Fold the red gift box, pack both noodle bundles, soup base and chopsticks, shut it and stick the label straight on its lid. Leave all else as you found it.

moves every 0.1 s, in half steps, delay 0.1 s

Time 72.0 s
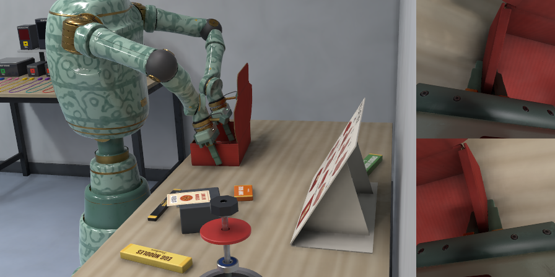C519 R498678695532594492478500402009e462581644 L511676755531595492478499403010e499580817

L505500494
L505500494
R505520494498502490500 L505502494
L505506494498498490500
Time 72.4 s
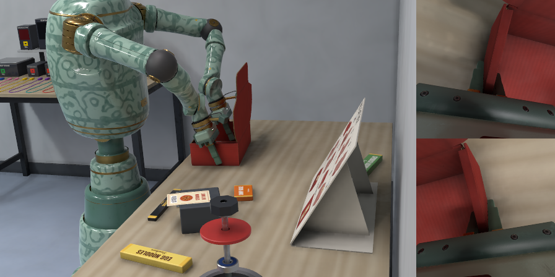C519 R498677695533594492478500403009e462581644 L512676755532594492477500403009e499580816

L505510494
L505520494
R505520494 L504528495
L504528495
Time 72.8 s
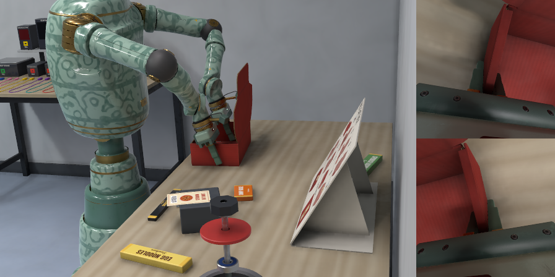C519 R498678695532594492478500403009e462581644 L512677755532594492478500403009e499580816

hold
hold
hold
hold
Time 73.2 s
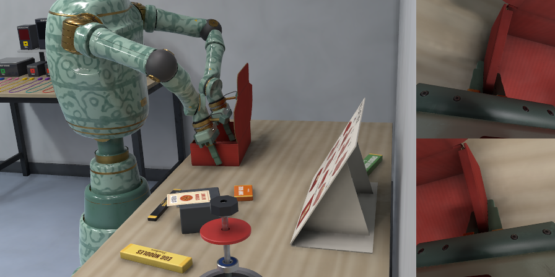C519 R498678695532594492478500403009e462581644 L512677755532594492478500403009e499580816

R508502497 L504506495498498490511
R510488498497498488525 L503488495498498490525
R509480500 L504480495
R501480498 L501480498
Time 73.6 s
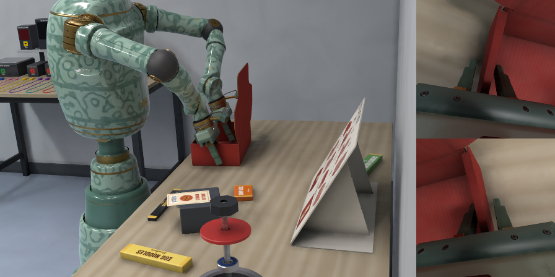C519 R499676694535593492479500402034e462580644 L512675754534594492478500402034e499580817

R498464499 L500464500
R500444500 L500442500499500497540
R500428500 L502418501500500500540
R498418499 L500408509500496500513
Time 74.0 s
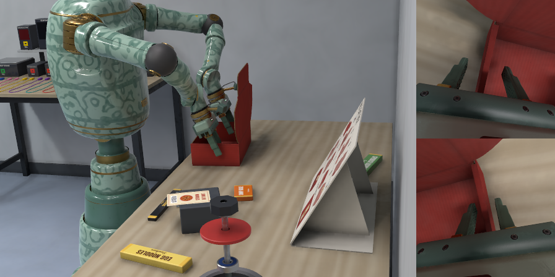C519 R499667694537592492478500402034e462576642 L512665754536593491478500402074e499575819

R499412502 L509418537494478504500
R499414502 L517442568487458509500
R499416502e497432492 L523470591483448512500
R499414502 L525490601484446510500e459484591
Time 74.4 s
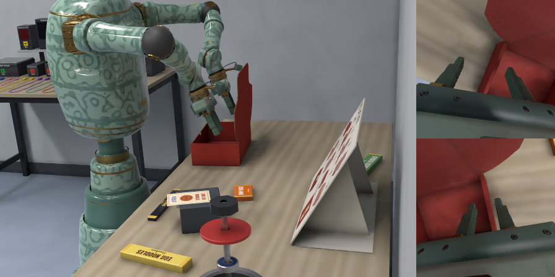C519 R499648694538592492478500402034e461563638 L515650764534594493498493400077e497564829

R497414501 L526500603485446508500
R498420499 L526500603487448509500
R498450499 L525502605489446510500
L526502603489446510500
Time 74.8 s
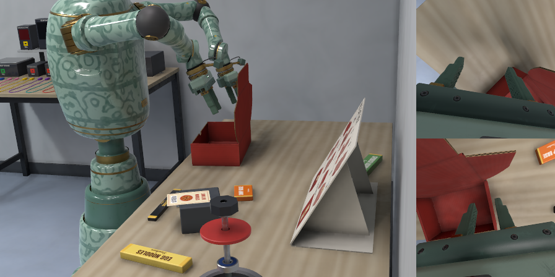C519 R499630695538592492478500402034e459549637 L521649786530595495538484409077e488562848

R500500500 L526502603488446507500
L526500603489446508500
L525500605489446508500
L526500603490446506500
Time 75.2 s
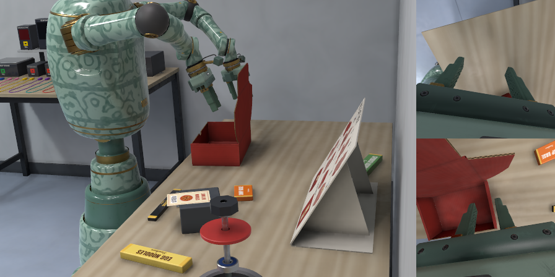C519 R499630695537592491478500402034e459547637 L527650808524597498572480433077e476562860

L526500603492446507500e468492525
L526500603492446507500
L527500601493446506500
L524500602493444506500
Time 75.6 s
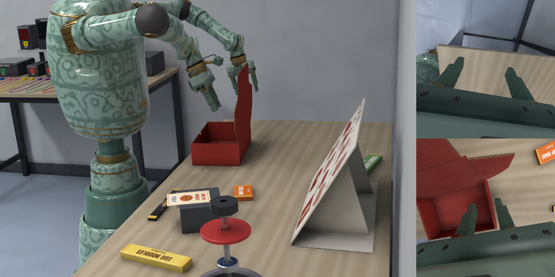C519 R499630695537592491478500402034e459547637 L533650830520598500593481468077e469562866

L526500603495444506500
L526500603496446505500
L527502601496446505500
L525506601496446505500
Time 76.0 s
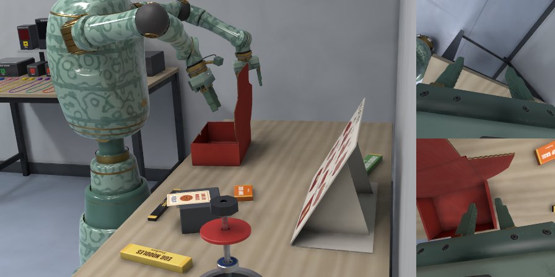C519 R499630695537592491478500402034e459547637 L539650852515599502598485509077e467563867

L520528583498454504500e531512477
L515548562499466502500e533518472
L511536534500482500500e523518480
hold
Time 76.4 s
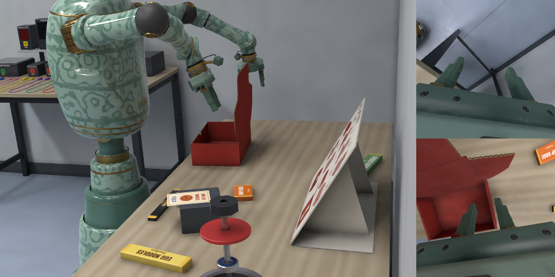C519 R499630695537592491478500402034e459547637 L543657868511599504591488539077e473566863

hold
hold
hold
hold
R498498499
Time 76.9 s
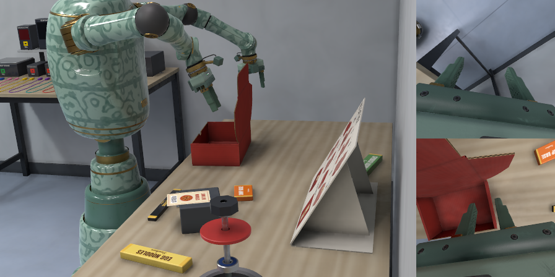C519 R499630695537592491478500402034e459547637 L543657869511599504591488539077e474567862

hold
L498500499
hold
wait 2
B501500498
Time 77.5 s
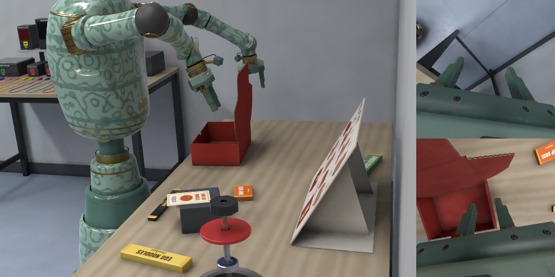C519 R499630695537592491478500402034e459547637 L543658869511599504591488539077e474567862

B503500491
B505500482
B508500471
B512500462
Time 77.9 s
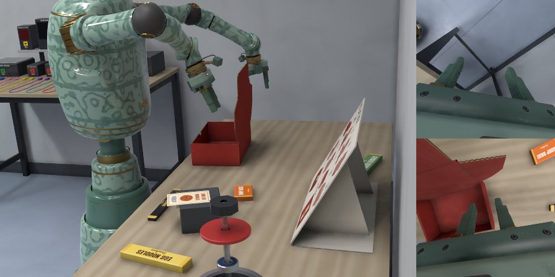C519 R499630691537592490474500403034e457547635 L549658863511599504593488536077e478567860

B515501453
B517501445
B519500438
B521499432
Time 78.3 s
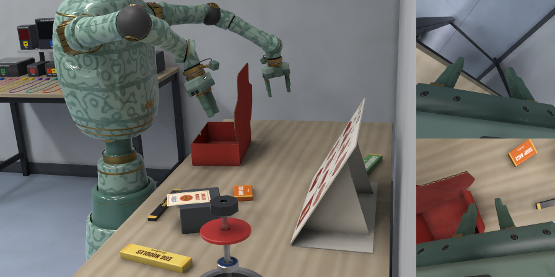C519 R496630675535592485460500408034e448547627 L571658838512599502597488522077e499567847

B522499426
B523500422
B524500420
B525500419
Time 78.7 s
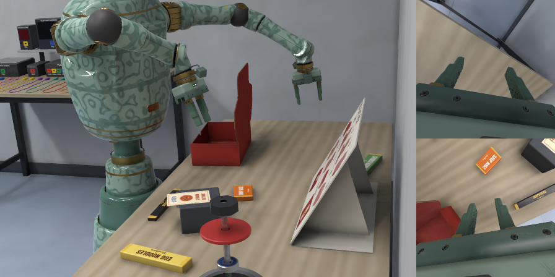C519 R487630652531592477441500419034e430547616 L596658795512599500599488500077e527567820

B525499419
B525499419
B524500421
B523500425
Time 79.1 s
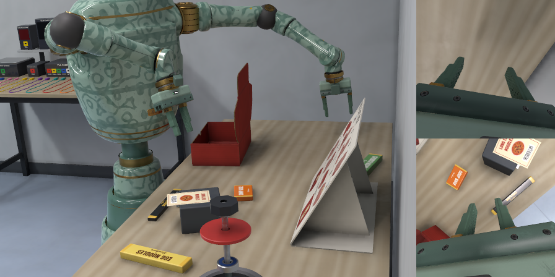C519 R472630631524592471423500436034e408547609 L613658743511599497596488476077e551567784

B522500429
B520500435
B518500441
B516500449
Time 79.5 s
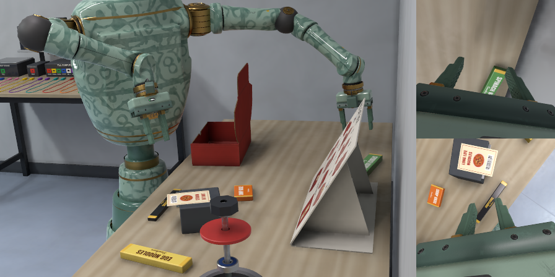C519 R456630616518592466412500453034e388547608 L616658696510599495589488457077e565567748

B513500458
B510500467
B507500476
B504500487
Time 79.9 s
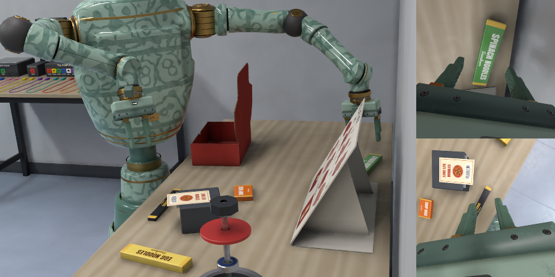C519 R445630608514592464407500463034e375547609 L614658670510599493584488447077e569567725

hold
hold
L504530502500498500500 B500500500
L508560502
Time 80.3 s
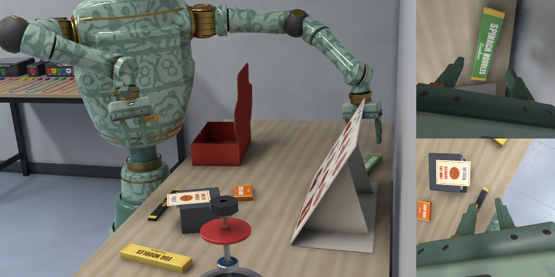C519 R444630608513592464406500465034e373547609 L614658667510599493583488446077e570567721

L508576502501498498500
L510570502499498497500
L505554503498498499500
L501536503
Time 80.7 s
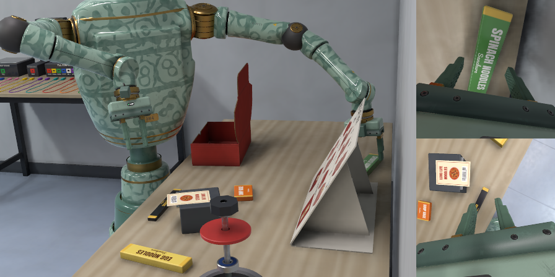C519 R444630608513592464406500465034e373547609 L615674667510599494584488447077e567576713

L500518500
hold
hold
L500498500500500500477
hold
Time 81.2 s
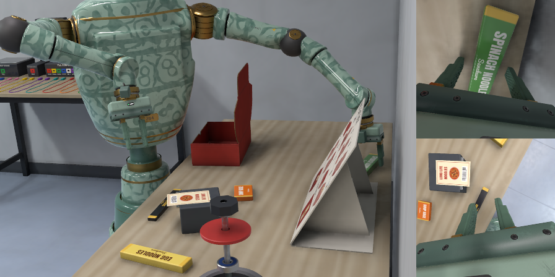C519 R444630608513592464406500465034e373547609 L615677667510599493584488447077e566581711

hold
hold
L499500502500500500488
hold
